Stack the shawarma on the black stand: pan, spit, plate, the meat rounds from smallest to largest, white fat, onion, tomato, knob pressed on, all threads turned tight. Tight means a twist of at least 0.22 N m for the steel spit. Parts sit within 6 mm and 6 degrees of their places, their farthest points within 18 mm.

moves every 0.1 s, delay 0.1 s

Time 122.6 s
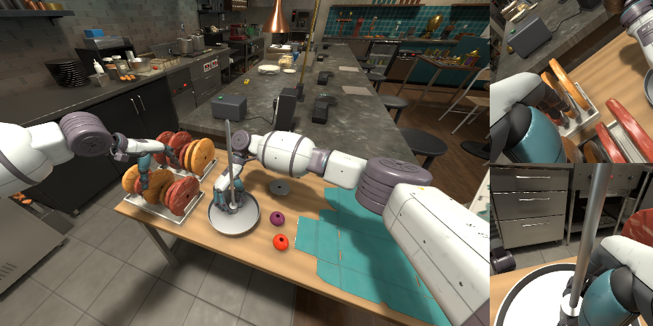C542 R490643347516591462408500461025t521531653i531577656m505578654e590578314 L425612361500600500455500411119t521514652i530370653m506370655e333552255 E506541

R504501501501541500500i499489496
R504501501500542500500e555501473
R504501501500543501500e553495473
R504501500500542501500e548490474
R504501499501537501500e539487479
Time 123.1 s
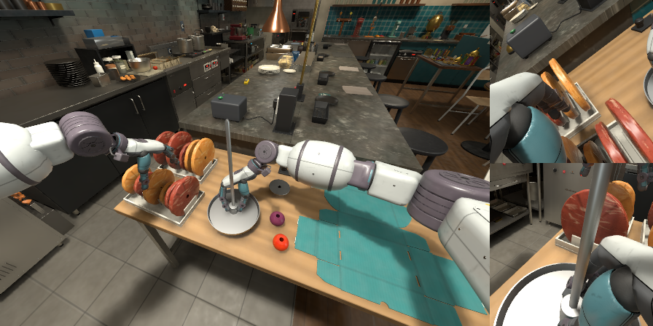C542 R490643348490591460403501526025t521532653i530577655m505578654e611578305 L425612361501600500455500411119t521514652i530370653m506370655e333552255 E506541

R503501499501532501500
R503501499500530500500
R502501498500529500500e518508482
R502501497500528500500e515533474
R502501497501529501500
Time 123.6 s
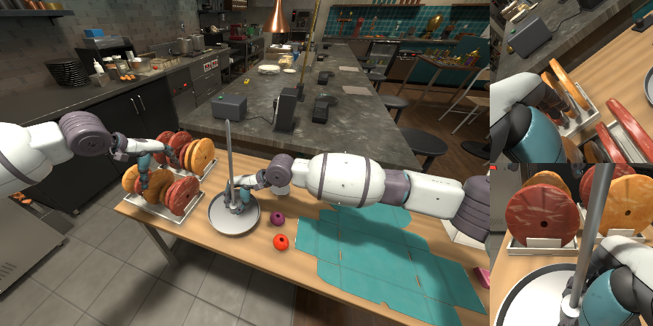C542 R490643348471591472432501573025t521532653i530577655m505578654e625574296 L425612361500600500455500410119t521514652i530370653m506370655e334552255 E506541

R502501497501532500500
R501501497501534500500
R501502497500537500500
R501501497500540500500
R500501497501542500500
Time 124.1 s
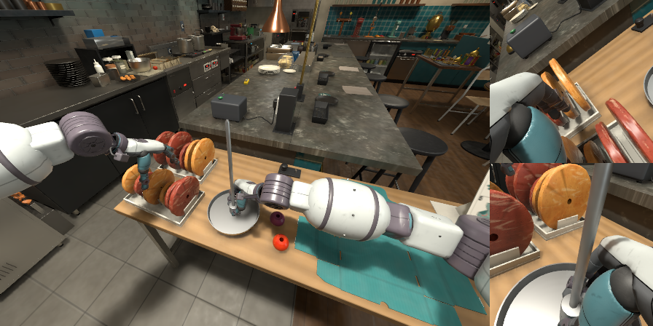C542 R490643348460591493485501599025t521532653i530577655m505578654e626593285 L425612361500600500455500411119t521514652i530370653m506370655e333552255 E506541

R500501497501542499500t503514497e462540502
R499501497500542499500
R498501497500542499500e449526515
R498501497500538499500
R498501498501532498500e454518512
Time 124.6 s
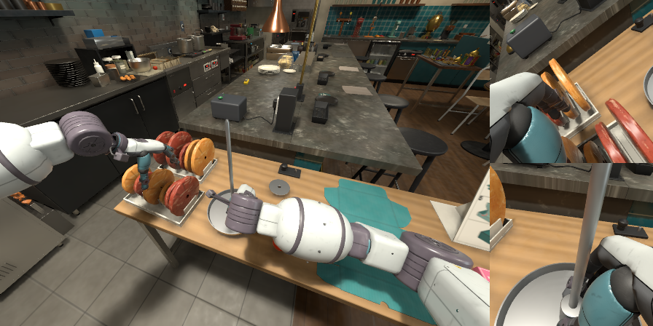C542 R491644348467591524561501580025t521531653i530577655m505577654e603614287 L425612361500600500455500410119t521514652i530370653m506370655e333552255 E506541

R498501498500521499500
R498501499500509499500
R499501500
hold
hold
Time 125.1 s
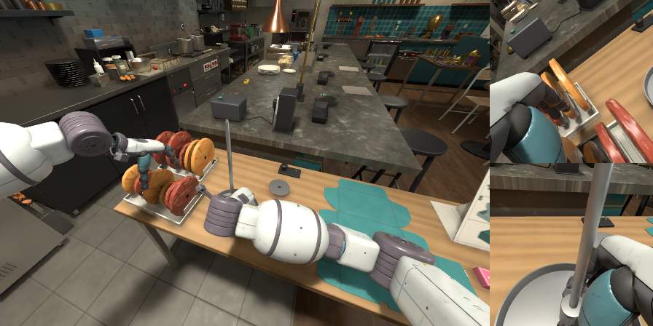C542 R491643348472591530574500567025t522531653i530577655m505577654e594618289 L424612361500600500455500411119t521514652i530370653m506370655e333552255 E506541

hold
hold
Ri499488496m501496499
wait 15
Rt502514497i499489497m500497499
Rt501506499i500495499m500499500
Rt500499500i501500500m501500500
Ri500501500m500501500
Rt500499500
Ri499501500m500501500
Rt500498500i500502500m500502500
Rt500494500i500506499m500507500
Rt500495500i500510499m500510500
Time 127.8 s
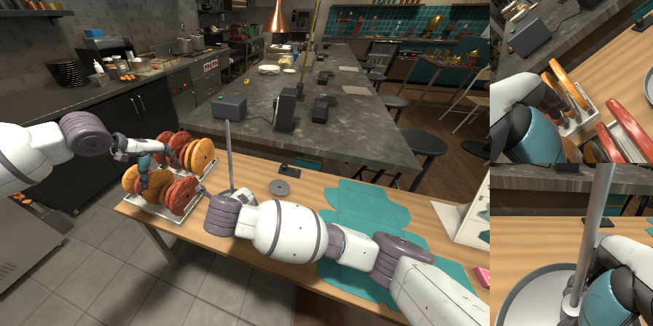C542 R491644348473591530574500567031t522529653i530580655m506581655e594618289 L425612361500600500455500410119t521514652i530370653m506370655e333552255 E506541

Rt500498500i500507500m500507500
Rt500501500m500502500
Rt500503500
R500499500
R500499500501493499500
R500500501502482498500e526485499
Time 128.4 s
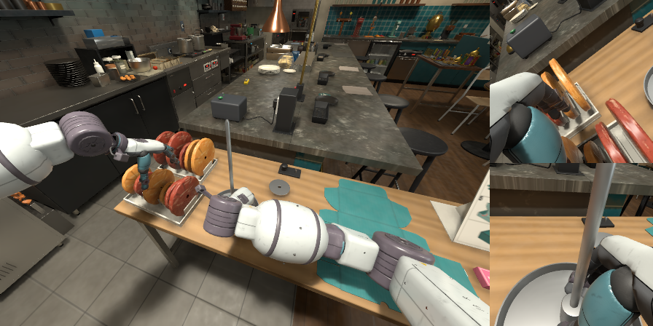C542 R490643348472591530574500568040t522528653i530588655m506588655e594618289 L425612361500600500455500411119t521514652i530370653m506370655e333552255 E506541

R501501501503471498500
R502500501504463498500e552470492
R502500501504459499500e556465490
R502499501503458500500
R501499501501458501500e546459492
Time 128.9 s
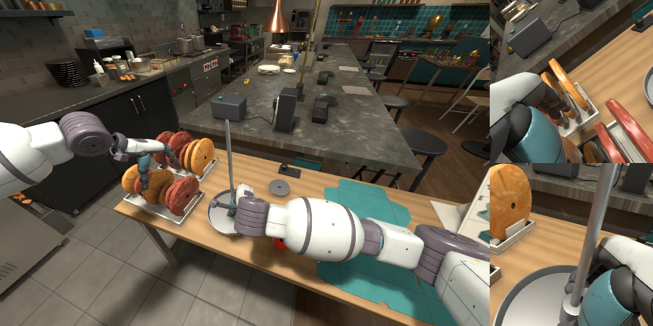C542 R490644348463592514517492598040t522528653i530588655m506588655e618602286 L424612361500600500455500411119t521514652i530370653m506370655e333552255 E506541

R500499502500458502500
R500499502500460502500e527450506
R501499502499462502500
R501498503499466502500
R500498503499473502500
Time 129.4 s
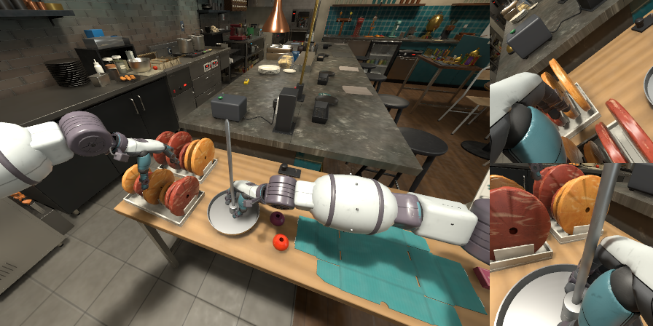C542 R490644347462592489455492589040t522528653i530588655m506588655e630582288 L424612361500600500455500410119t521514652i530370653m506370655e333552255 E506541

R499499502500478501500
R499499502500480500500
R500499502499480500500
R499499502499480500500e489499509
R499500502499480501500e491526500
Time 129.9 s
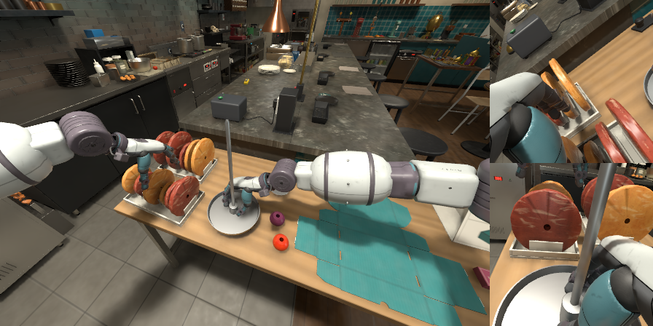C542 R490644348468591475425492565040t522528653i530588655m506588655e627562298 L425612361500600500455500410119t521514652i530370653m506370655e333552255 E506541

R499500501499479501500e490539497
R499499501500477500500e483542499
R498500501500470500500
R497500501500463500500
R496500501500459499500
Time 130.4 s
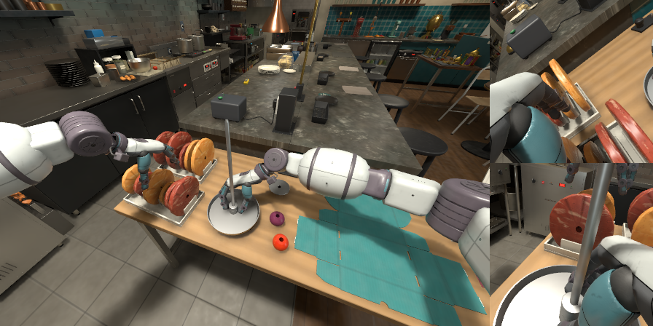C541 R490643348485591462402492519040t522528653i530588655m506588655e614581301 L424612361500600500455500410119t521514652i530370653m506370655e333552255 E506541

R496500501500458497500t500502500i499496500m500498500
R496501501501458495500t500505500i499493500m500495500e439492533
R496500500501460494500i500493500m500495500e440486530
R496499499502465494500t500505500i500493500m500495500e447485524
R497500499502472495500t500499500i500493500m500495500e459488517
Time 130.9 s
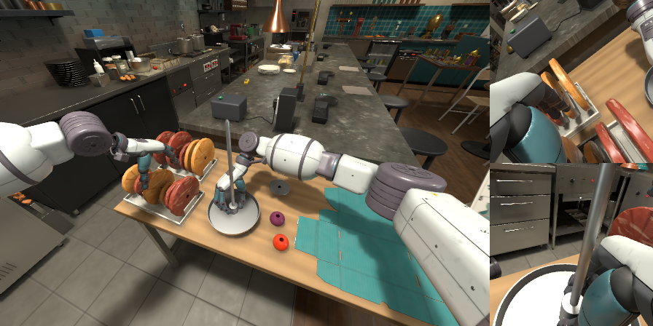C542 R490644347515591462411496455030t522531654i530581655m506583655e591580313 L425612361500600500455500410119t521514652i530370653m506370655e333552255 E506541

R499500500502483497500i500493500m500495500
Ri500498499m500495500
Rm500495500
Rt500509498i500491497m500498498
Rt501520495i499483495m500495497
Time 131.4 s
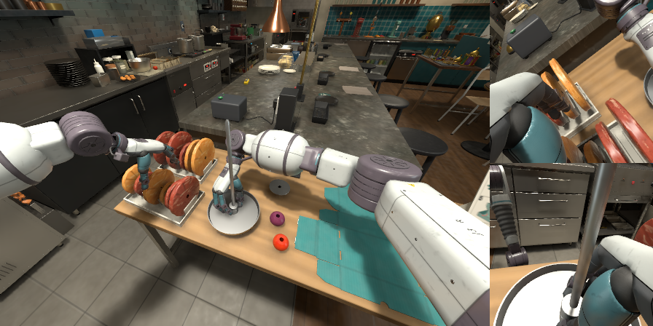C542 R490643347524592468422499438027t522530653i530578655m506578655e581577318 L425612361500600500455500411119t521514652i530370653m506370655e333552255 E506541

R501500502500503499500t502530491i499477492m501491495
R501500502500512499500t502530491i499477492m501490496
R502500503501524499500
R503500503501534499500e545503484
R503500503500541500500
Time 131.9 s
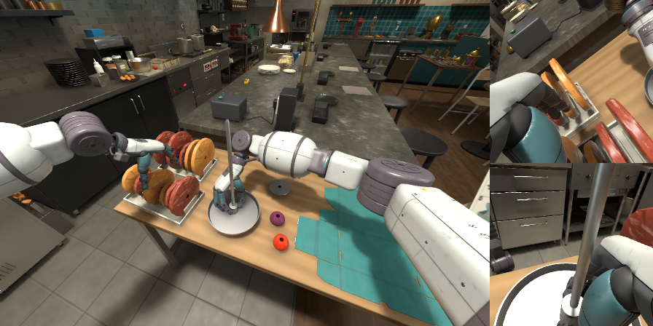C542 R490643347515591462407500463024t522532653i530576655m506578654e591578314 L425612361500600500455500410119t521514652i530370653m506370655e333552255 E506541

R504500502500543500500t503529491e556500475
R504500502501544500500e556496473
R504500501501543500500e552492473
R504500501501542501500e546487476
R504500500500537501500e536477483
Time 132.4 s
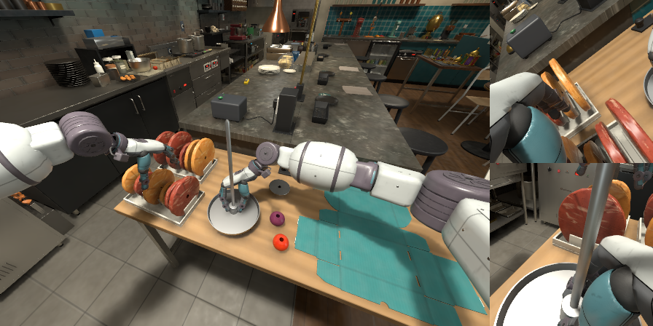C542 R490644348489591461404501529024t521532653i530576655m506578654e612577304 L425612361500600500455500411119t521514652i530370653m506370655e333552255 E506541

R504501500500532501500e527475489
R503501499500529500500e521488488
R503500498501528500500e518513481
R502500498501528500500e514537474
R502501498500529500500t505530491e509545473
